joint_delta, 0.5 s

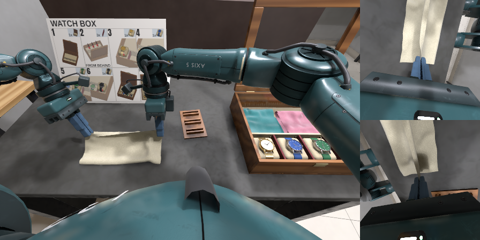R joints 91 -5 -97 72 -70 91 -20, 382 96 54, -30 -4 -95, 95 9 -31, 2. L joints -51 111 35 106 -54 75 -64, 358 320 56, -26 -37 -89, -95 -4 30, 2. Torso joints 256. Base. Head 6 49. Camera 107 8 431, 66 7 -75, 10 -100 0

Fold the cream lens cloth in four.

R477478493430505512455498 L476566463446555476453499 B500500500 E500500
